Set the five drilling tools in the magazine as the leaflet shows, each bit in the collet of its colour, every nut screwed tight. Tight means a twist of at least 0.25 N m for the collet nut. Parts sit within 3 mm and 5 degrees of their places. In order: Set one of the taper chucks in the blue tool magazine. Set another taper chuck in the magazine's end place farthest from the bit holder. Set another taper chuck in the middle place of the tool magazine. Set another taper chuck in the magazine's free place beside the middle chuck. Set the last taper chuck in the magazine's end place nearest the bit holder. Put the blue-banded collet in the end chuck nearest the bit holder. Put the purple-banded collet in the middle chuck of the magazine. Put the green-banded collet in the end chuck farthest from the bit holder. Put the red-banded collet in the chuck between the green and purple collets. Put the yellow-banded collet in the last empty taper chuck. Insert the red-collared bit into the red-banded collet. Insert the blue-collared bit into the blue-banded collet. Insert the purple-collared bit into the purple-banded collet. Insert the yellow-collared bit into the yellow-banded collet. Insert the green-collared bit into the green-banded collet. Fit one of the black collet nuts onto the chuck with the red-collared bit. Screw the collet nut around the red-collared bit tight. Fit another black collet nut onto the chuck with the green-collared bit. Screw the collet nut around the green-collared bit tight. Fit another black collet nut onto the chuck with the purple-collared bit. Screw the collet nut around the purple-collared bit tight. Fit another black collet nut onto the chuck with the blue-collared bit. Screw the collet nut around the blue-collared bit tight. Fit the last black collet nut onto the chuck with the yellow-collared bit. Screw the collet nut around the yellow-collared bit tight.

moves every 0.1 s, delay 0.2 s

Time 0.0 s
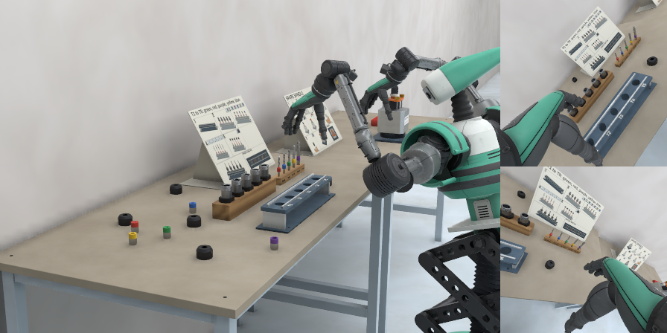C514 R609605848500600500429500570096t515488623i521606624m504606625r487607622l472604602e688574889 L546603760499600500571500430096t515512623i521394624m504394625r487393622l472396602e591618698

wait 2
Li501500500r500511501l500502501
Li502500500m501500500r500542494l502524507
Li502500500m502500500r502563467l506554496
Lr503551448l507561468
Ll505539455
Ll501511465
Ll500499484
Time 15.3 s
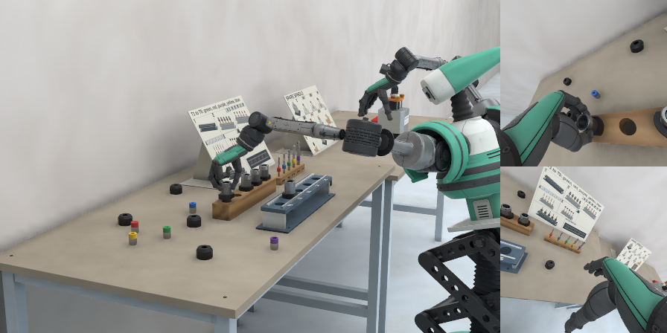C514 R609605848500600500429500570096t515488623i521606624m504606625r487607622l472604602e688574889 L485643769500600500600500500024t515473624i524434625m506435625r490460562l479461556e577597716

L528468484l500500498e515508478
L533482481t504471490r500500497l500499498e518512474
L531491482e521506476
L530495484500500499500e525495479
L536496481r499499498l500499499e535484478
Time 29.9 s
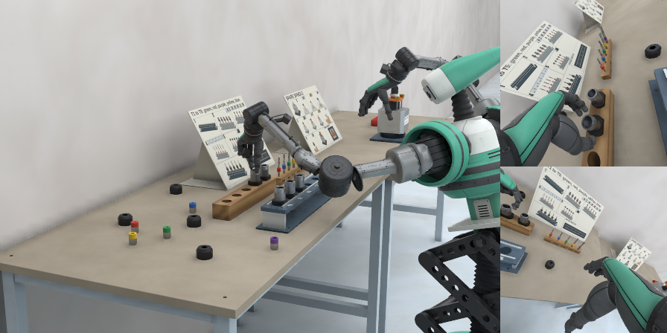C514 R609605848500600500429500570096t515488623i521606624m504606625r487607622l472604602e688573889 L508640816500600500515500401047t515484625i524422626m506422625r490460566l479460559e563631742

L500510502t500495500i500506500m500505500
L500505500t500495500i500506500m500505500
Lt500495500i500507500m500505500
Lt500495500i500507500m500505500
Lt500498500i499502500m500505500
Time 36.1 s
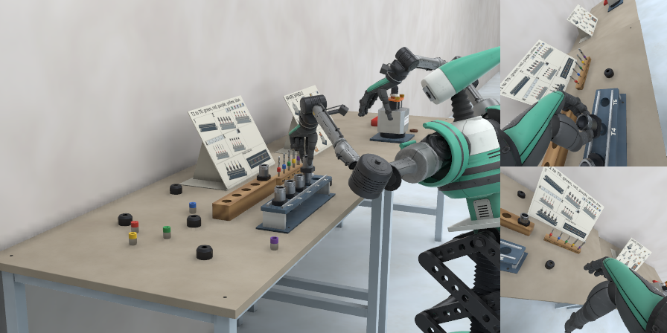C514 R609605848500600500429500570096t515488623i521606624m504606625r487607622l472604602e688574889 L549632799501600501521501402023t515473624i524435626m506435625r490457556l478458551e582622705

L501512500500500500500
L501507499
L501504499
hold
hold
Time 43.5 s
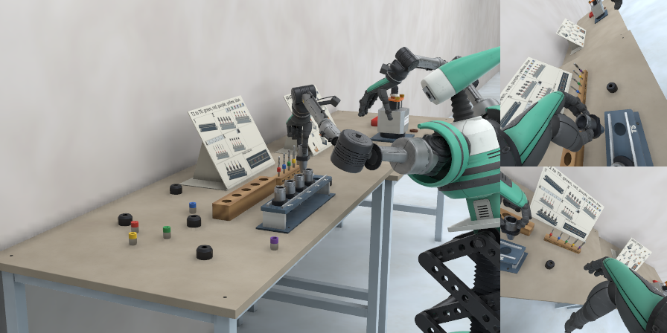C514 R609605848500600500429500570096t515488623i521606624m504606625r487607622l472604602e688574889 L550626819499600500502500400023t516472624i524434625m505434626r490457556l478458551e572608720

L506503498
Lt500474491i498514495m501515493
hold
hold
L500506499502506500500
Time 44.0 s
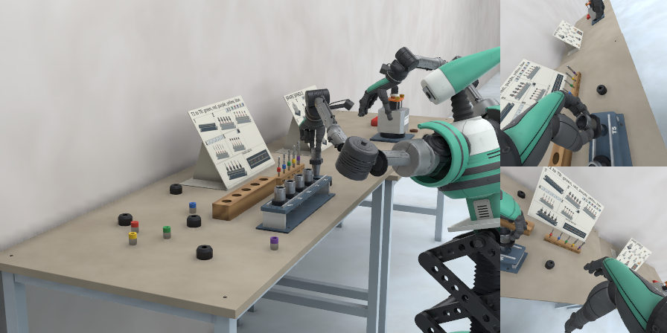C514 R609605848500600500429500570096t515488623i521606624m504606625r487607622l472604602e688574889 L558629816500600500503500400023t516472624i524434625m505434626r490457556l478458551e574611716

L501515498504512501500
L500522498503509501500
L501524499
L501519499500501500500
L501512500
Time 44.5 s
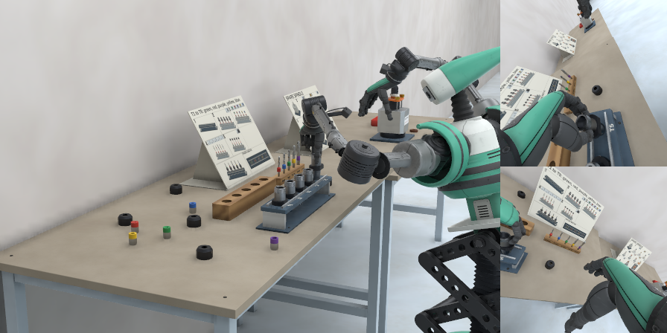C514 R609605848500600500429500570096t515488623i521606624m504606625r487607622l472604602e688574889 L558635816499600504491504400024t515473624i524435625m506434625r490457556l478458551e575614714

L501507500
L501504499
L501502499
hold
hold
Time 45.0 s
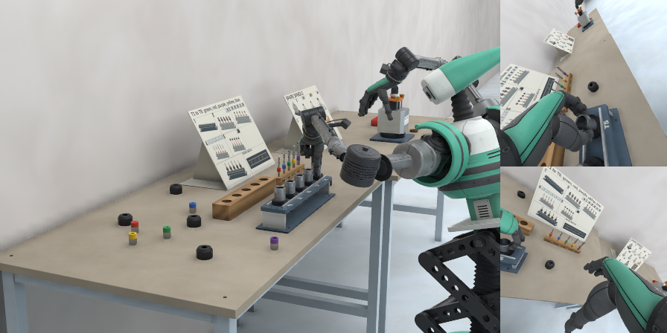C514 R609605848500600500429500570096t515488623i521606624m504606625r487607622l472604602e688574889 L558642816500600504490504401024t515473624i524435624m506435625r490457556l478458551e576615712

L500498499500500500500
hold
hold
hold
hold
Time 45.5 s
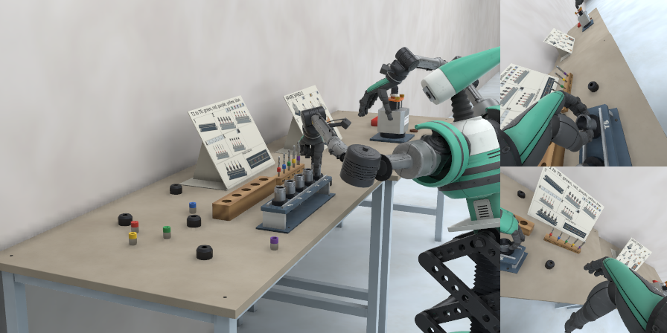C514 R609605848500600500429500570096t515488623i521606624m504606625r487607622l472604602e688574889 L558642816499600504491504401024t516473624i524435625m506435625r490457556l478458551e576615712

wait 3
L501501499t501481494i498509497m500510496
L501503499t500494499i499503499m500503499
L501503499499499500500t500501500i500499500m500499500
L500500499t500502500
L500492499t500502500i500499500m500499500
L500481499500501500500t500503500i500499500m500499500
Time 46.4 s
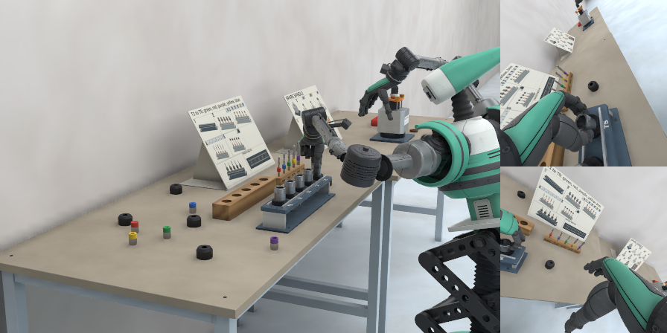C514 R609605848500600500429500570096t515488623i521606624m504606625r487607622l472604602e688574889 L558642816499600504492504400027t515474624i524432625m506432626r490457556l478458551e576616712

L500466499t500507500i500494500m500495499r500501502l500501501
L501460499t500510500i499488500m500490499r500502504l501502503
L501472500t500507500i499490500r500503504l501502506
Li500497500m500495500r500501505l501501504
hold
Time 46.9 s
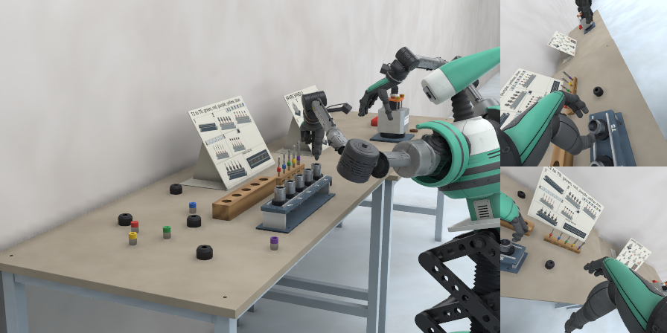C514 R609605848500600500429500570096t515488623i521606624m504606625r487607622l472604602e688574889 L558628816499600504491504400044t515482624i524423625m506424625r490459558l478460553e575613715

L500500500m500501500r500500502l500500502
Lr500500502
Lr500500502 B503505507
Lr500500502l500500502 B509514518
Lr500500502 B515524530
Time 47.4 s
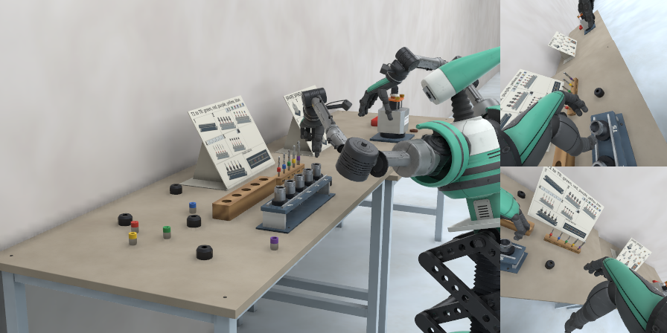C514 R609605848500600500429500570096t515488623i521606624m504606625r487607622l472604602e688574889 L558627816499600503491503400047t515484624i524422625m506422625r490460563l478460557e574612715

Lr500500502 B520533542
Ll501501501 B525542553
B529549562
B531553568
B532556571
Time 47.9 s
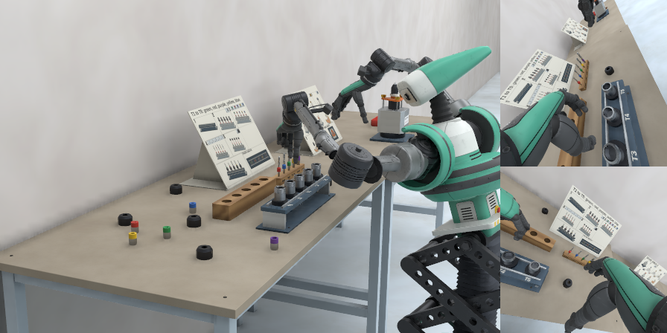C514 R581605830499600500419500559096t515488623i521606624m504606625r487607622l472604602e658574883 L535627790498600503506503400047t515484624i524422625m506422625r490460566l479461560e567612697

B532558572
B532557571
B531553567
B528548561
B524541552
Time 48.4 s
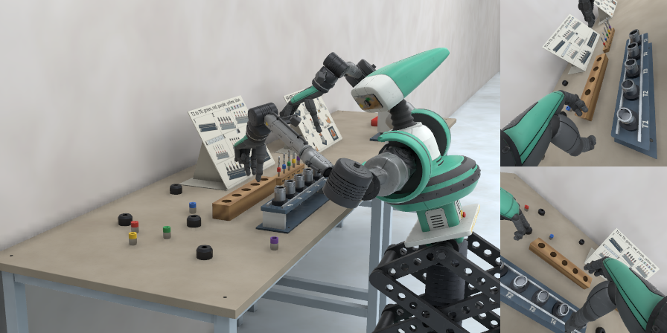C514 R542605792500600500408500538096t515488623i521606624m504606625r487607622l472604602e600574860 L507628743498600503529503404047t515484624i524422625m506422625r490460566l479461560e560612656

B520532542
B514523530
B508513517
hold
hold
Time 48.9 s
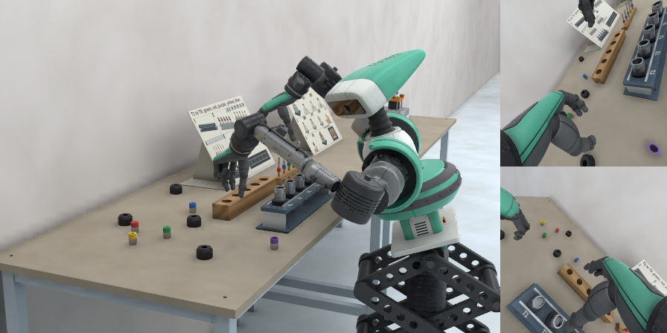C514 R519605757500600500402500521096t515488623i521606624m504606625r487607622l472604602e565574835 L493628702498600503546504411047t515484624i524422625m506422625r490460566l479461560e562612628

hold
hold
hold
hold
hold
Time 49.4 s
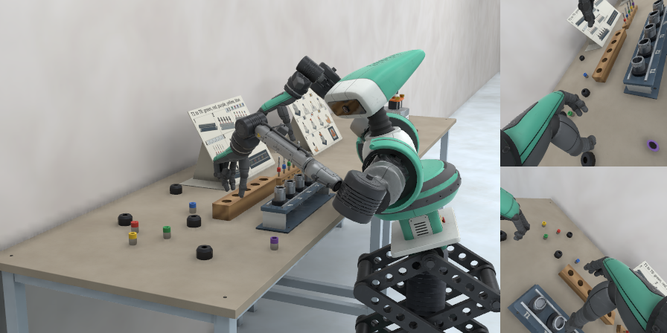C514 R519605756500600500402500520096t515488623i521606624m504606625r487607622l472604602e563574834 L493628702497600502547503412047t515484624i524422625m506422625r490460566l479461560e562612626

Le502497501
hold
Re501499500 Le502495500
hold
L500499501e502496501
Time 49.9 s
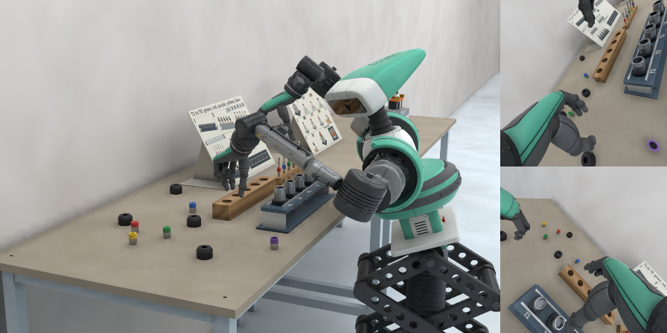C514 R519605756500600500402500520096t515488623i521606624m504606625r487607622l472604602e563573834 L493627702497600502547503412047t515484624i524422625m506422625r490460566l479461560e562611626

Le502496501
hold
hold
L500499500
hold
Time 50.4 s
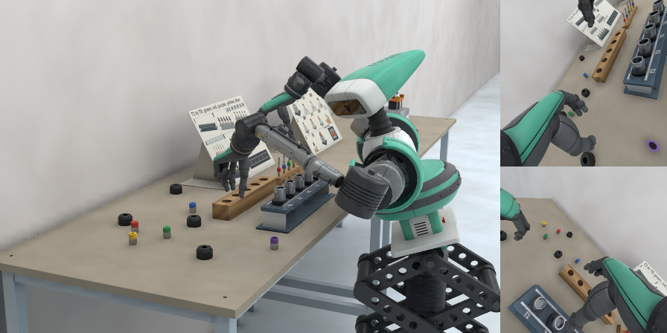C514 R519605757500600500402500520096t515488623i521606624m504606625r487607622l472604602e563574834 L493628702497600502547503412047t515484624i524422625m506422625r490460566l479461560e563609626

R501500502 L500499501t500498500i500502500m500502500
R504500510 L497496506t500495500i500504500m500505500
R508499520500499500500 L493494514i500504500
R512499533 L487500528t500498500i500501500m500501500e478487512
R516499544500499500500 L483508540500501500500t500491499i499504500m500503499r500500498l500500498e470489517
R518499550500498500500 L480514546t499500500i499500500m500501500r500500501l500500499
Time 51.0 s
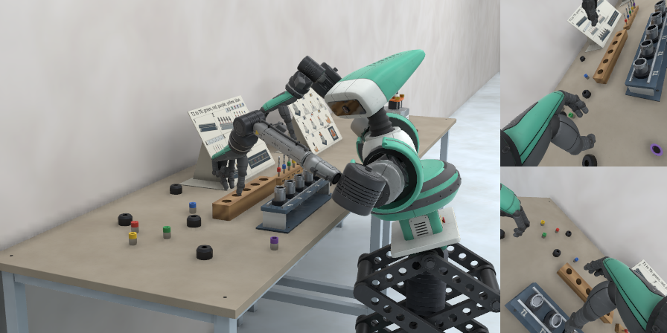C514 R520605761500600500402500520096t515488623i521606624m504606625r487607622l472604602e565575838 L492626704497600502547503412040t515481624i524426625m506426625r490460566l479461560e561606628

R519499551 L479515547500501500500t500494500i500503500m500504500r500500499
R519498551500499499500 L478515547t500503501i500499500m500499501r500500501l500500501
R519498551 L478515547500500500500
R519499551501499499500e541524531 L478515547i500499500
R519499551501498499500e544525527 L478515547500500501500
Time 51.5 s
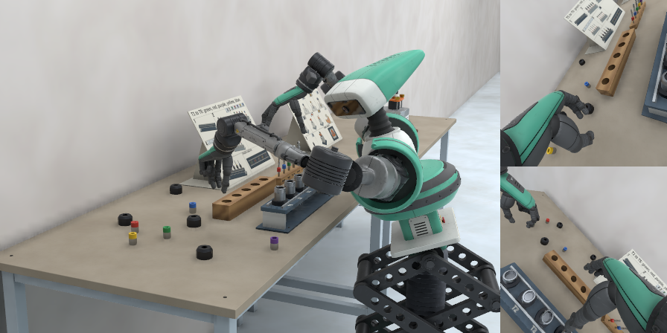C514 R530604786499600499402499517096t515488623i521606624m504606625r487607622l472604602e580585859 L482633728499600502545502411032t515476624i524428625m506429625r490460565l479461559e543599640

R520498551 L479514547500500501500
R520499551500499500500 L479515546
R519499550500499500500 L478515546499500501500e476499546
R518499550 L477515546e478500548
R519499551501499499500 L478515545500500501500e482504549
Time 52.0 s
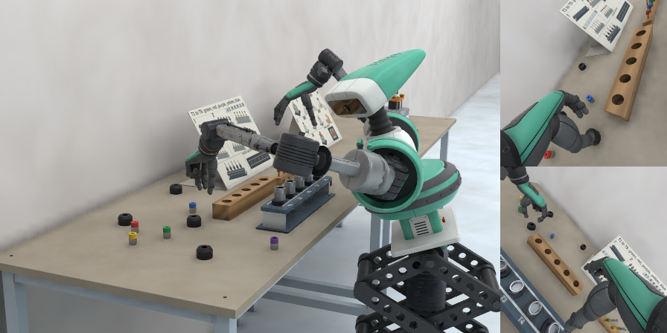C514 R540604814499600499401499515096t515488623i521606624m504606625r487607622l472604602e604600873 L471641754500600501545501411037t515479625i523427625m506427625r490460566l479461560e528596661

R519499551 L480515542
R519498551500498500500 L486515530500501501500
R519499551 L491516517
R518499549501499500500 L495509507
R517499545501499500500e516514497
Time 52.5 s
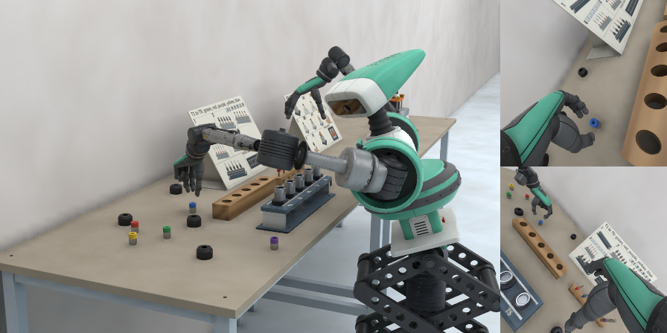C514 R550603842500600499401500513096t515488623i521606624m504606625r487607622l472604602e625614874 L461649776501600500544500410037t515479625i523427625m506427625r490460566l479461560e519599685

R514499536e509511498
R510499526501499500500
R505499514
hold
hold
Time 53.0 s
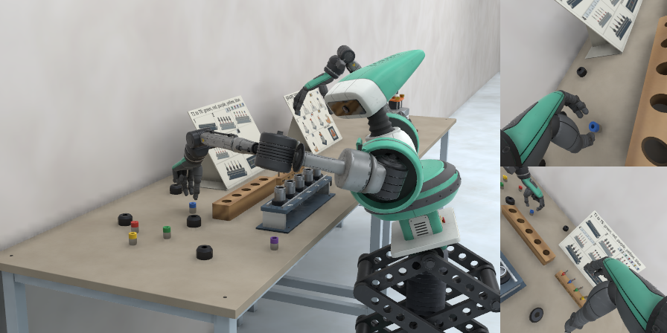C514 R558603862499600499401500511096t515488623i521606624m504606625r487607622l472604602e633621872 L460652778500600500544500410037t515479625i523427625m506427625r490460566l479461560e518601687

hold
hold
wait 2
R500499499
hold
hold
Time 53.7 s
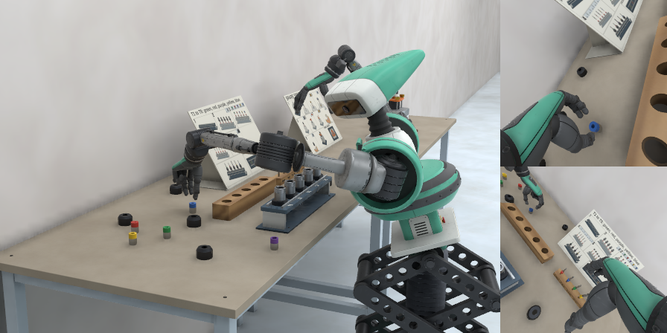C514 R559603864500600500401500511096t515488623i521606624m504606625r487607622l472604602e634621872 L459652778500600500544500410037t515479625i523427625m506427625r490460566l479461560e518601687

hold
L501510500500500499500t500494500i500504500m500505500
L502520500
L501521500t500494500i500504500m500505500
L500513500t500495500i500504500m500505500e499502502
L500505500t500495500i500504500m500505500
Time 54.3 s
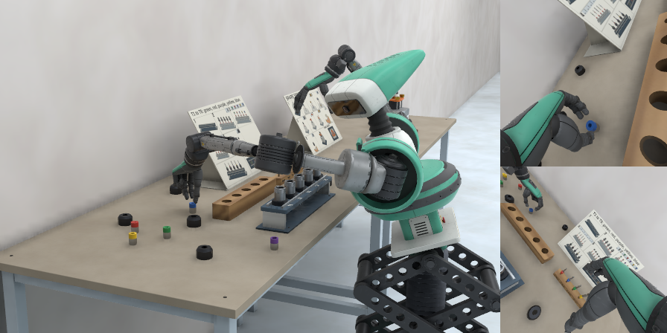C514 R559603864500600500401500511096t515488623i521606624m504606625r487607622l472604602e633621872 L460656778500600500544500410029t515475625i523430625m506431625r490460566l479461560e518603687

L501501500t500495500i500504500m500505500
Lt500495500i500504500m500506500
Lt500499500i500504501m500506500
Li500504500m500500499
Li500505500
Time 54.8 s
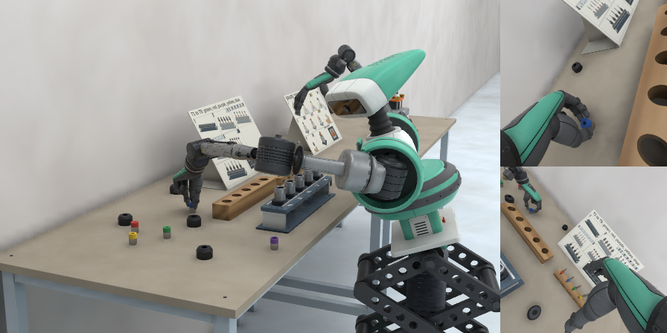C514 R559603864500600500401500511096t515488623i521606624m504606625r487607622l472604602e634621872 L460660778500600500544500410017t515469625i523436625m506437626r490460566l479461560e518603687

Li500506499m500499499
Lt500495499i500502500m500502500
L500499499t500489497i499503499m500505499r500500498l500500499
L500495499t501488496i499503498m500505498r500500497l501500497
L501489500t501490497
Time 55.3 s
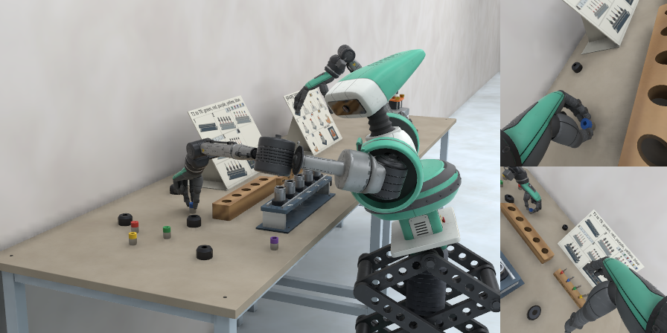C514 R559603864500600500401500511096t515488623i521606624m504606625r487607622l472604602e634621872 L460660778500600500544500410016t515470625i524441626m506437625r490460566l479461560e518603687

L505476503500503500500t501490497i499505498m500506498r500500497l501499497
L512466505500506500500t501489497i499506498r500500497l501499497
L524465510500508500500t501487496m499507497
L535469514500508500500t501486496i499507498m499508497r500500497l500500498e505481498
L543476517500508500500t501484495i499508498m499509496l500500498e506480498
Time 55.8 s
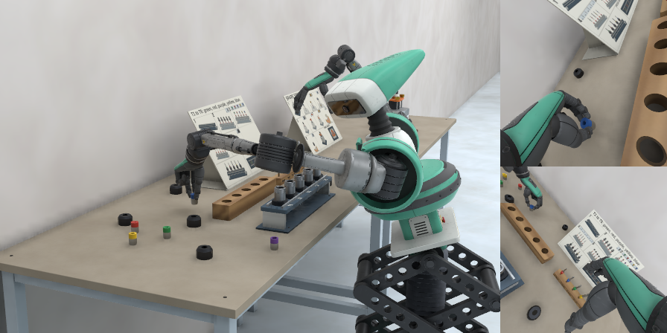C514 R558603864500600500401500511096t515488623i521606624m504606625r487607622l472604602e634621872 L462651779500600500540500408014t515467624i524440625m507438626r490460562l479460555e518600687

L547482519500508499500r500499497l500500498
L548485520500508499500l500499498
L549490520500508499500
L549490520500508500500t502484495r500499499e504488506
L549490520500508500500e505487507
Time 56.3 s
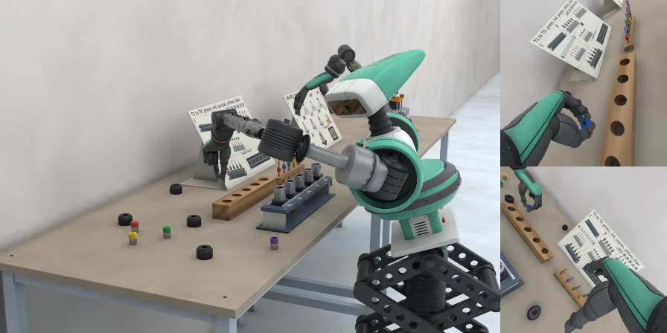C514 R559603864500600500401500511096t515488623i521606624m504606625r487607622l472604602e634621872 L485639788500600500526500403013t515467624i524441625m506438625r490459558l479460552e521592686

L549490520500508499500r499499499l500499499e505488508
L549491520500508499500e504490511
L549490520501508500500e505488514
L549490520501508500500i498507497r500498499e506488514
L549490520500508499500e506489517
